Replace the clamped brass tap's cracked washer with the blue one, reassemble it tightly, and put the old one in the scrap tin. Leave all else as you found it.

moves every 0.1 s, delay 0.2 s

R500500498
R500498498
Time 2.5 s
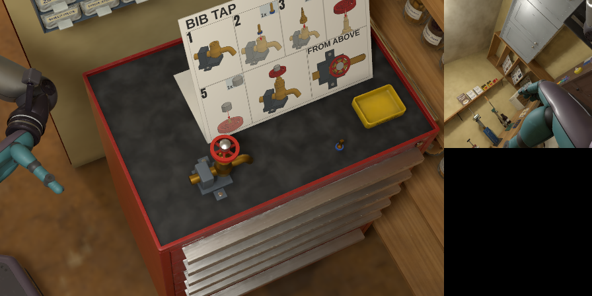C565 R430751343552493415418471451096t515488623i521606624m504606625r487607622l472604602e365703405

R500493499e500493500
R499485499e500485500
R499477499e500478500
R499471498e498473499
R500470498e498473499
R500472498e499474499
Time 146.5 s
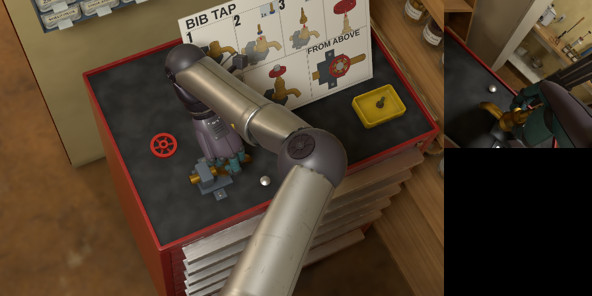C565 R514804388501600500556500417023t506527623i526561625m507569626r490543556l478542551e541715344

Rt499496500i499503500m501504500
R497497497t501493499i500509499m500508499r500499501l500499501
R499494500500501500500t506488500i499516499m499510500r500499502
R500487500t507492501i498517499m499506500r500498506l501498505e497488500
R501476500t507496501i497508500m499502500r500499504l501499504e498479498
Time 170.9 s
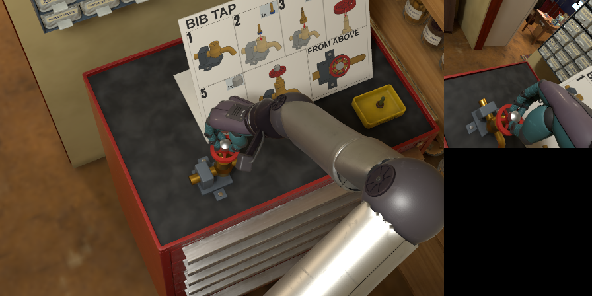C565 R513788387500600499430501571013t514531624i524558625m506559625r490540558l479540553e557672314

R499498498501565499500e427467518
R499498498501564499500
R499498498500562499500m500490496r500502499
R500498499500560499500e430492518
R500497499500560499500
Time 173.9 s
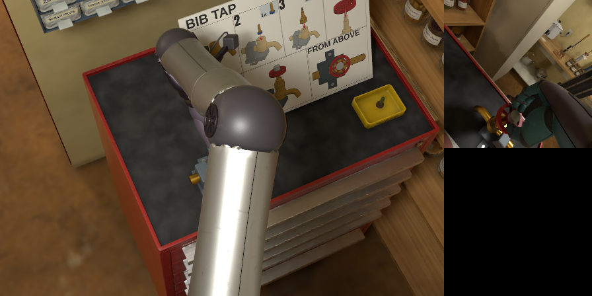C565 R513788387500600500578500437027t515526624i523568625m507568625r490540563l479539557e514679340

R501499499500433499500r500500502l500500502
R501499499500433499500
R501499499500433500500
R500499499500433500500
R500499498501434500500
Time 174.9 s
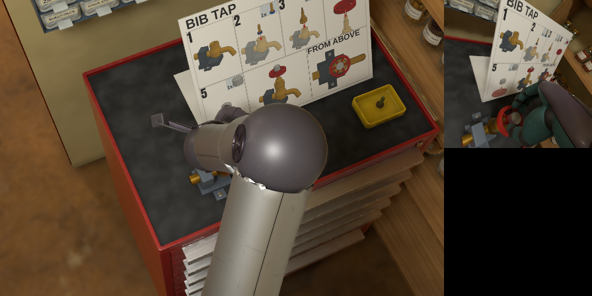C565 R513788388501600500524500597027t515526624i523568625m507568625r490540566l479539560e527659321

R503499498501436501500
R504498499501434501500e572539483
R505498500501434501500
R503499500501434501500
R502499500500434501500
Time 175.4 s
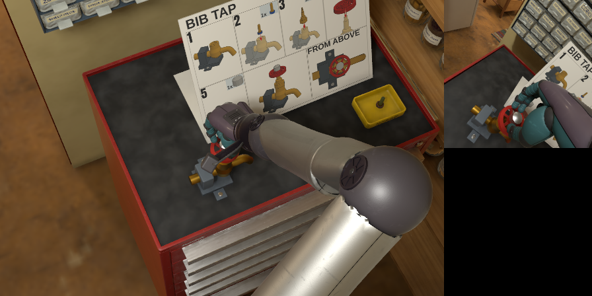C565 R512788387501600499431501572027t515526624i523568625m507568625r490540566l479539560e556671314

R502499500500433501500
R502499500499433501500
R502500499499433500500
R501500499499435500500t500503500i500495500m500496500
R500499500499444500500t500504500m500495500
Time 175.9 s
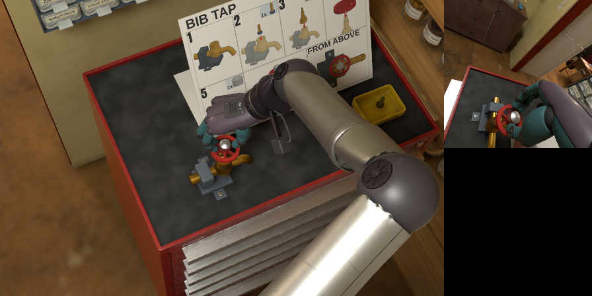C565 R513788387500600501403500477027t515526624i523568625m507568625r490540566l479539560e559689325

R499499500499457500500i500494500
R500499499499474500500t500503500i500494500m500495500
R500499499500488500500t500503500i500494500m500495500
R500500499500496500500t500499500i500496500m500495500
Rt500503499i500497499m500499499
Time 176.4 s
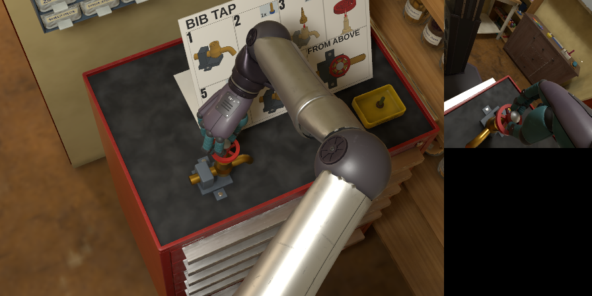C565 R513788387500600500433500426017t515529624i524560626m507561625r490540566l479539560e550696335

Rt501511497i499494497m499496497r500500498l500500498
R500500500500502500500t501520494i498491496m499493496r500500497l501500497
R500499499500511500500t501521493i498489496m499491496
R500499499500523500500i498488496r500500497l501501497
R500499499500540500500r500500497
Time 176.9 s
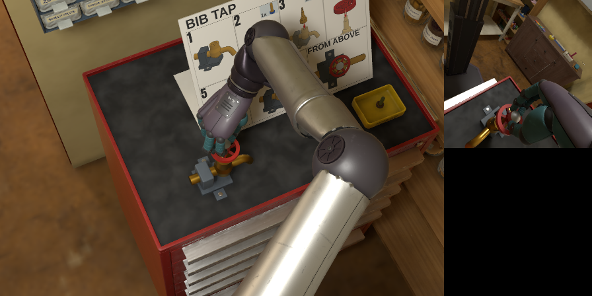C565 R513788387500600500431500428014t515531624i524559625m506560625r490540563l479539557e551696334

R499499499500554500500t502516495i498490497m500492497l500500498
R499498499500563500500t502513497i498492498m500494498r500500497l500500498
R500499499501566500500t502515496i498491497m500492497l500500498
R500499499501566500500t502514496i498492497m500493497r500501497l500501498
R500499499501567500500t503517495i498491497m500492497l500501498
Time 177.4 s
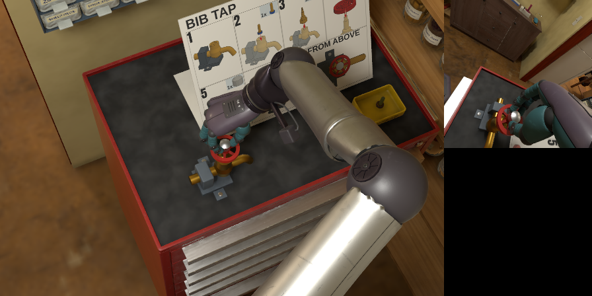C565 R513788387500600499400500499014t514530624i524558626m506560625r490540559l479540554e561686322

R500499499501567501500t504519493i498491496m499491496l500501498
R500499499501567500500t504520493i498490496r499501499
R499499499501566500500l500501499
R499499499501566499500r500501499
R500499499501564499500e423466520
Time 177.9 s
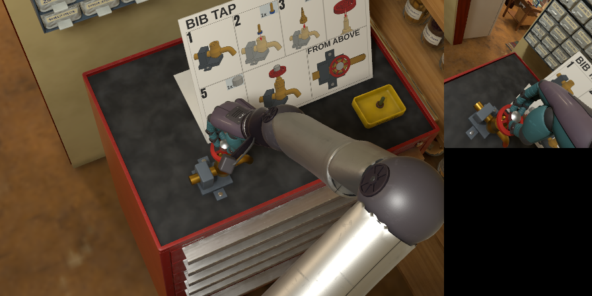C565 R513788387499600499448501586013t515531624i524558625m506560625r490541557l478541552e553668314

R500498499501561499500
R500498498500558499500r500501499e420484519
R500498499500556499500e432493516
R500498499500555499500e452503515
R500498499500558499500
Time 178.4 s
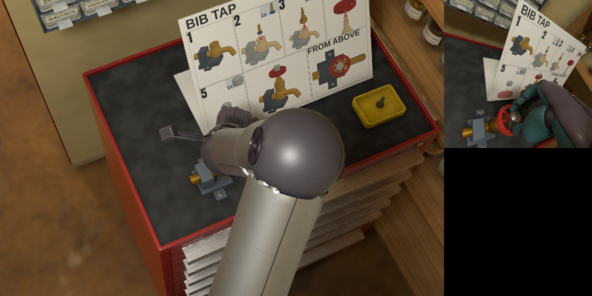C565 R513788387499600500539500592013t515531624i524558625m506560625r490543556l478542551e521658322

R500499499499562499500
R499499499499565500500
R499499499499566500500e496530527
R499499499499567501500
R499499498499567501500
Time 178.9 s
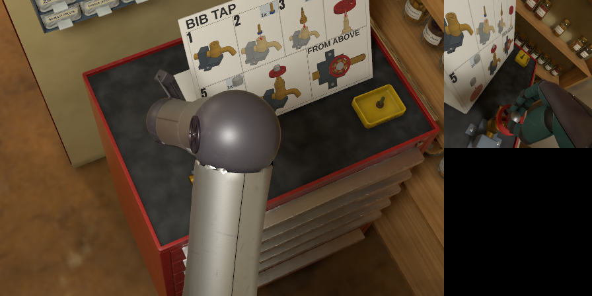C565 R513788387500600501598499520013t516531624i524558625m506559625r490543556l478542551e511665331

R499499498499566501500
R499499499499563501500
R499498499499553501500
R499498499499540500500
R499498499500523500500
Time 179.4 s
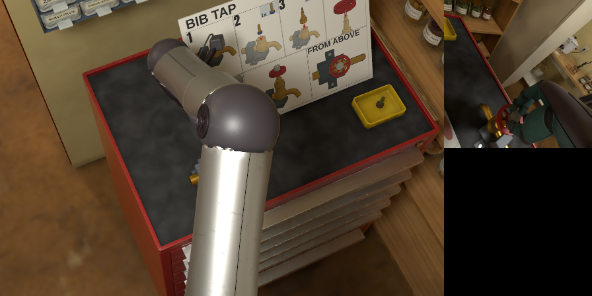C565 R513788387500600500571500429013t516531624i524558625m506560625r490543556l478542551e514679340

Rt501514496i498492497m500494498
R499499498t500504499i499498499m500498499
Rt500499500i500501500m500501500
Rt500497500i500503500m500503500
R500500499500500500500t500495500i500506500m500506500r500500501
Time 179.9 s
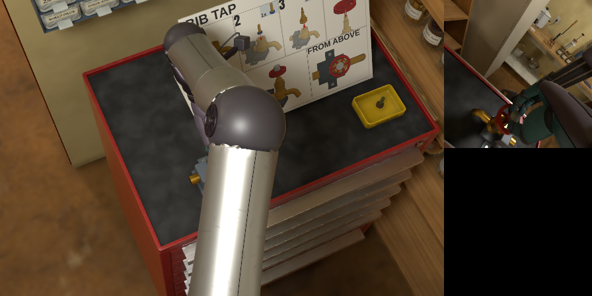C565 R513788387500600500555500416015t516530624i524560626m506561625r490543556l478542551e515682342

R500500499t499494500i500509500m500506500r500497503l500500503
Rt499497500i499507499r500498506l501498505
Rt499500500i499503500r500499504l500499503
Rm501501500r500500503l501498505
Ri500499500r500500502
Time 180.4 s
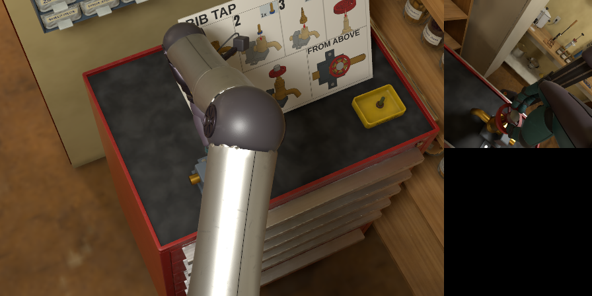C565 R513788387500600500555500416029t515525624i524569625m506567625r490540561l478540555e515682342

R501499499
Rr500500502l500500502
Rr500500502
Rr500500502l500500501
Rr500500502
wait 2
R501500499500493500500
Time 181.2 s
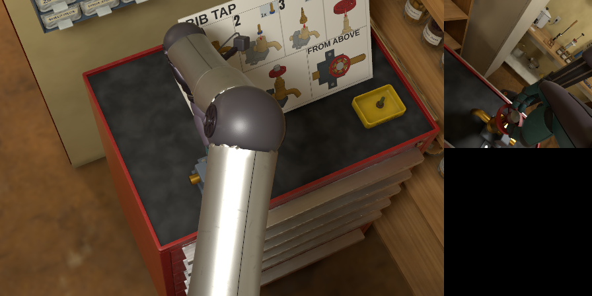C565 R513788387500600500555500416027t515526624i524568625m507568625r490540566l479539560e515682342

R501500499500482500500
R500499499500466500500
R500499498500450500500e489476488
R500499498500440500500
R500499498500435500500
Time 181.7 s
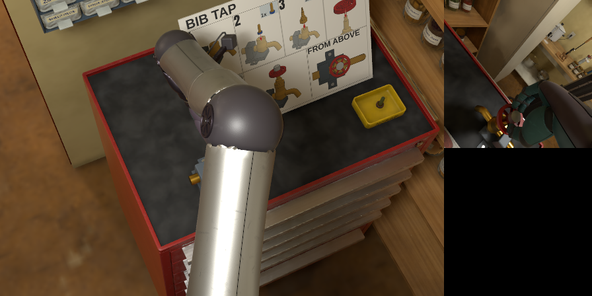C565 R513788387500600500581500441027t515526624i524568625m507568625r490540566l479539560e513678340

R500499499500434500500
R500499499500434500500
R501499499501434500500
R501499499501434500500
R500499498501436500500
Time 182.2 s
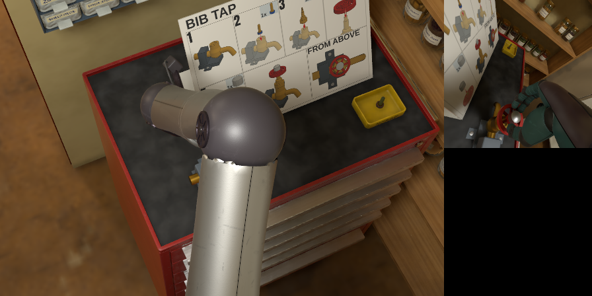C565 R513788388500600500593500537027t515526624i524568625m507568625r490540566l479539560e514664330

R499499497500438500500e526486480
R499500496500439500500e548496481
R500500497500438500500e566505480
R501500498500437501500
R502499499500436501500
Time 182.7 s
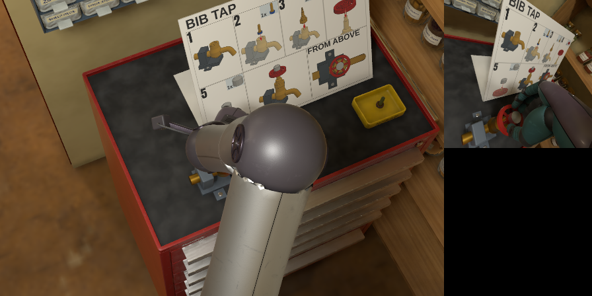C565 R513788387501600500521500598027t515526624i524568625m507568625r490540566l479539560e528659321

R503498499500435501500
R503498499501435501500e565538485
R504499499501435501500
R503499500501435501500
R502499500500435501500
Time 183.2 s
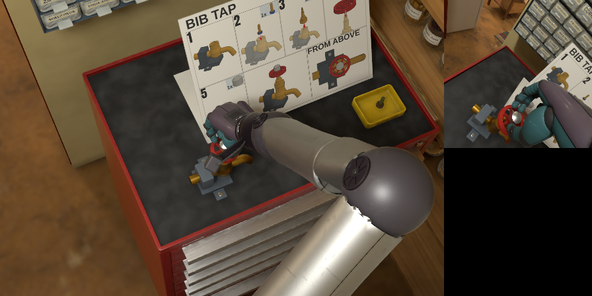C565 R513788387501600500429501570027t515526624i524568625m507568625r490540566l479539560e556671314

R502499499500434501500
R501499499499434501500
R501499499499434500500
R501499500499439500500t500504500i500496500m500495500
R500500500499449500500
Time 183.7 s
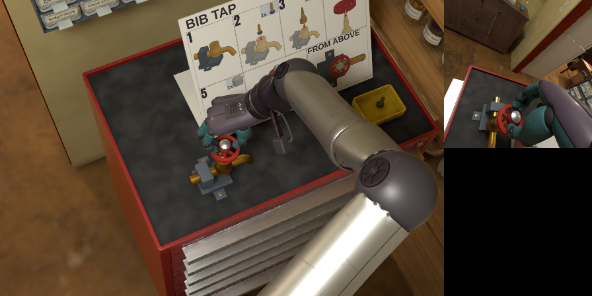C565 R513788387500600501403500476027t515526624i524568625m507568625r490540566l479539560e559689325

R500500499499464500500t500504500i500496500m500495500
R499499499500480500500t500504500i500496500m500495500
Ri500496500m500495500
R500499499t500498500i500496500m499500500
Ri500495500
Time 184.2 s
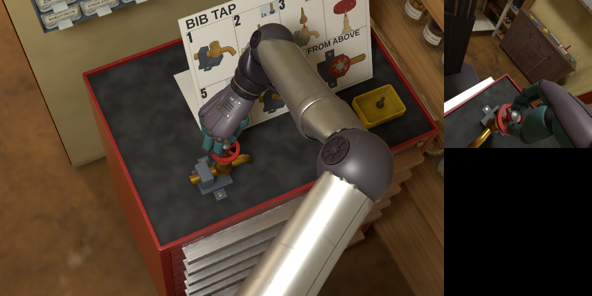C565 R513788387500600500428500431017t515530624i524562625m507562626r490540566l479539560e551695334

Rt500507498i500498499m500496498
R500500499500504500500t501516496i499495498m500491497r500500497l500500497
R500500499500515500500t501519495i498493497m500490496l501500497
R500499499500529500500t502519494i498491497m499490496
R500499499500545500500m499490496r500500497l501501498
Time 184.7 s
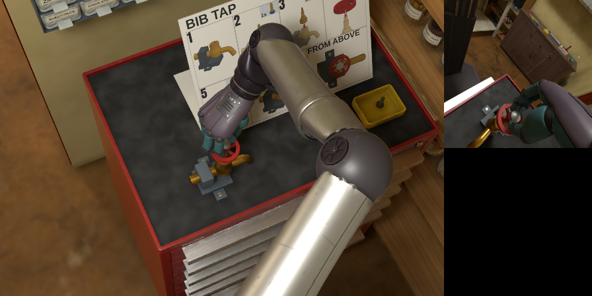C565 R513788387500600500424500435014t515531624i524561625m506560625r490540564l479539557e552695333

R500499499500557500500l500500498
R500499499500564500500r500500497l500500498
R500499499500566501500t502521492i498489496m500489495r500500497l500500498
R500499499501566501500t502524491i498488495m500488494l500501498
R500499499501566500500t503526490i498487495m500487494r499501497l500501498
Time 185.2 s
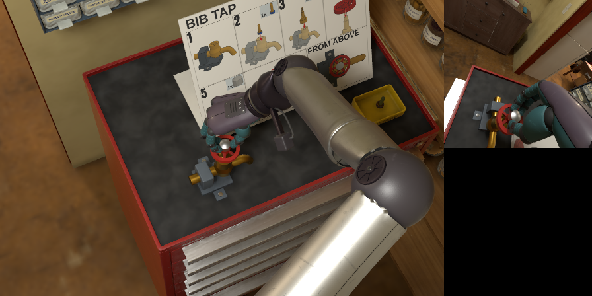C565 R513788387500600499401501513013t515532624i524560625m506560625r491540560l479540554e561683320

R500499499501566500500l500501498
R499499499501566500500
R499499498501566500500r500501499l500501499
R499499498500564499500e429464518
R499499499500562499500
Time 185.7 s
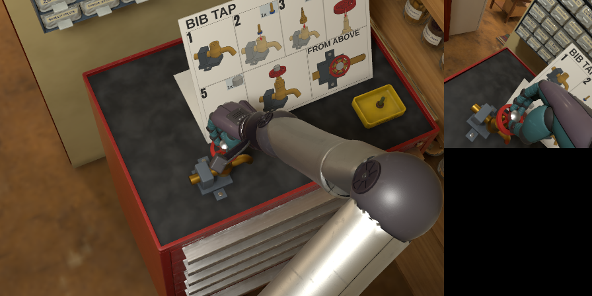C565 R513788387499600499460500592013t515532624i524560625m507559625r490541557l478541552e550666315

R500499499500559499500t504527489r500502499l500500499
R500498499501558499500e427490518
R500498500500557499500
R500498500500559499500e458507517
R500498500499562499500
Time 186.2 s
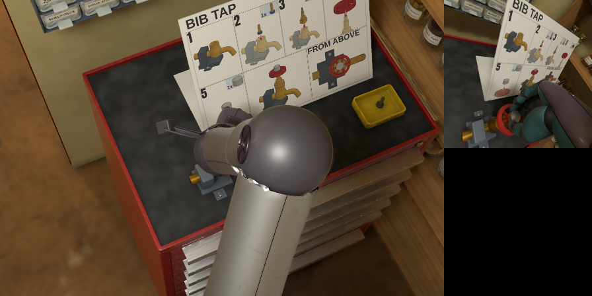C565 R513788387499600501550500587013t515532624i524560625m507559625r490543556l478542551e519658323

R500499499499564500500
R500499499499565500500
R500499499499565500500
R500498499499566500500
R500498500499566501500
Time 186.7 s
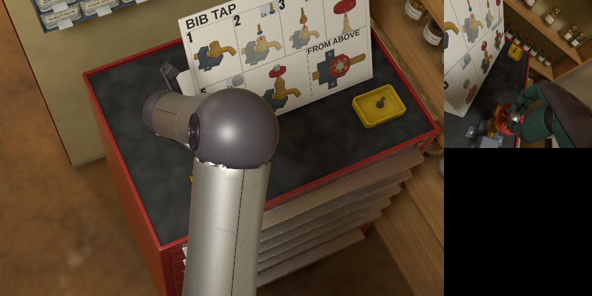C565 R513788387500600501600500507013t515531624i524559625m507559625r490543556l478542551e510667332

R500498499499565501500t506528489i497490496
R500499499499557501500t509528489m498486493
R500499499500546501500
R500498499500530500500
R500498499500516500500t514527489
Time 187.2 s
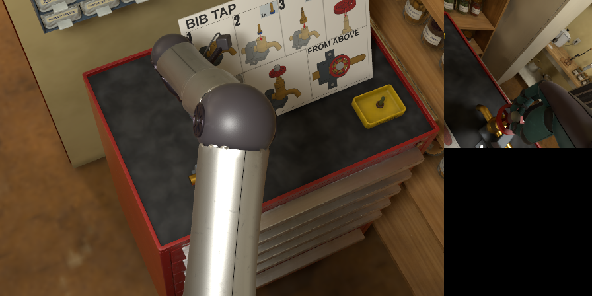C565 R513788387500600500566500425011t509532623i524558624m506559625r490543556l478542551e513680341

hold
hold
Rt514528489i498489496m500490495
Rt512525490i498489496m500492496
R502498501501499501500t505512497i499495499m500496499
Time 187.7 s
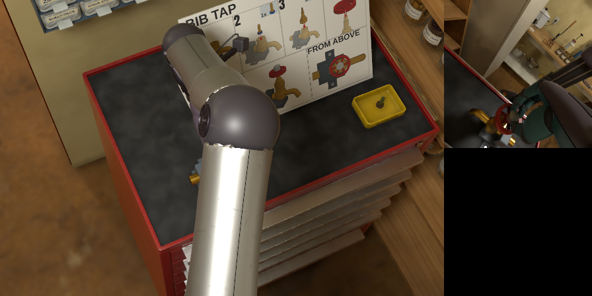C565 R513788387501600499554499416011t511532624i524560625m506556624r490543556l478542551e513682342

Rt499500500i499500500m499500500
Rt499497500i500502500m499503500
Rt500496500i500504500m500505500
R501497501t503489500i500514500m500516500r500499502l500499501
R501494501t505485500i500514500m501519501r500498506l501498505
R500487500500498500500t504490500i500510500m500513501r500498504l501499504
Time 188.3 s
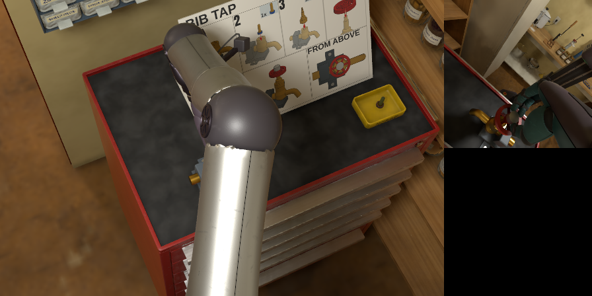C565 R513788387500600500555500416019t510528624i524563625m506561624r490543556l478541551e514682342

R500481499499495499500t502500500i500501500m500502500r500497504l501498504
R499476498497487497500t501492500i500510500m500509500r500498504l500499504
R499475497494478495500t501480500i500521500m500521500
R498475496492467492500t501470499i500527500m500530500l500501503
R497478494492458489500r500500502l501500502
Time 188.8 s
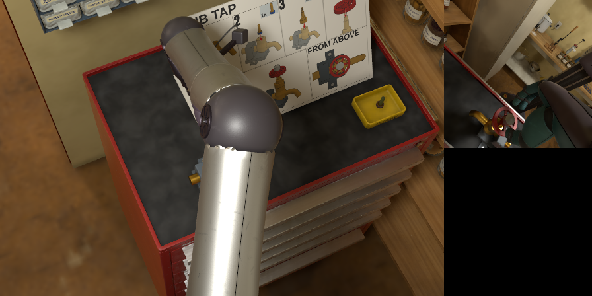C565 R514781387502600498563497422050t515514624i524580625m506579625r490539563l478539557e512677339

R496480493493452486500i500510499
R497482492494450484500i500504499r500501501
R497482491496449483500r500501501
R498483491499449483500
R498483490502449483500
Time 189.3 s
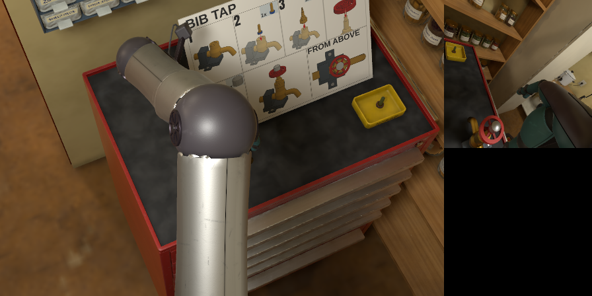C565 R513771384524597495595475479096t515487623i524605625m506606625r490540565l479539560e502666332

R498483489504449483500
R499483488507449484500
R500483488509449486500e500478473
R501485488510453488500e507483480
R502488489510458491500
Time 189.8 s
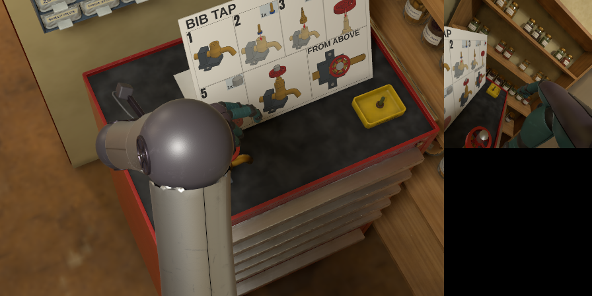C565 R513763382541587528572450548096t516487623i524606624m506606625r490540566l479539560e497653318

R501491492508467495500
R501494494506477497500
R501496496504487499500
R501498498
hold
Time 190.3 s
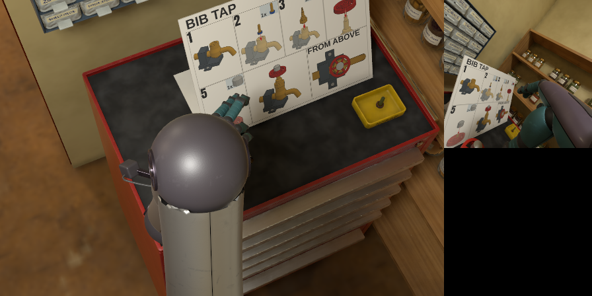C565 R513758379528578557533437570096t515487623i524606624m506606625r490540566l479539560e502650315

hold
R501499499501500500500
hold
hold
hold
hold
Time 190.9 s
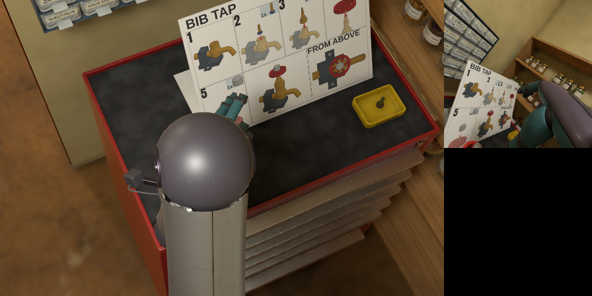C565 R513758379526577559531436570096t515487623i524606624m506606625r490540566l479539560e502650315

hold
hold
hold
hold
hold
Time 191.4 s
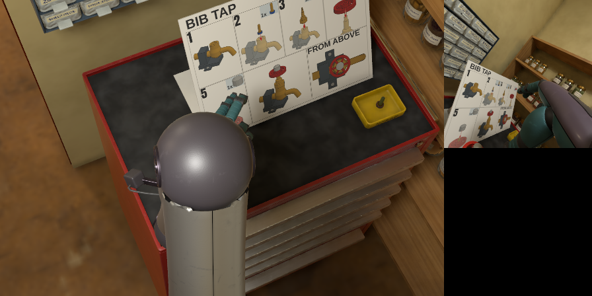C565 R513758379526577559531436570096t515487623i524606624m506606625r490540566l479539560e502650315

hold
hold
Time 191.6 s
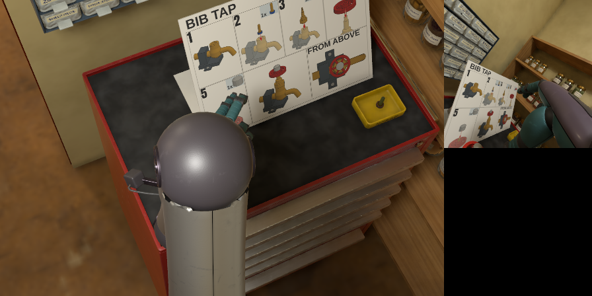C565 R513758379526577559531436570096t515487623i524606624m506606625r490540566l479539560e502650315

hold
hold
hold
hold
hold
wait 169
done
